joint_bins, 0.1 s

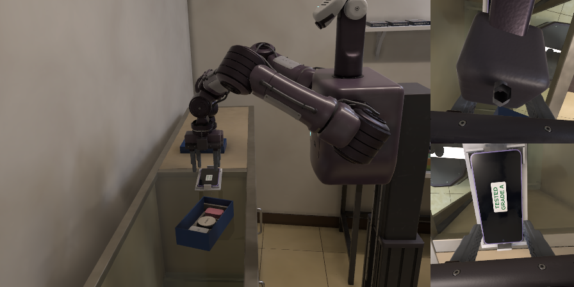R joints 117 48 -121 107 -75 14 54, 471 -238 50, 1 0 -100, 100 4 1, 58. L joints 121 -8 -115 80 -66 35 90, 466 -89 100, 0 1 -100, -100 -4 0, 58. Torso joints 795. Base. Camera 304 1051 605, 10 -93 -35, -99 -9 -5

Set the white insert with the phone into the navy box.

131 133 124 127 127 128 122 96 122 120 125 120 130 125 129 96 129 128 128 128
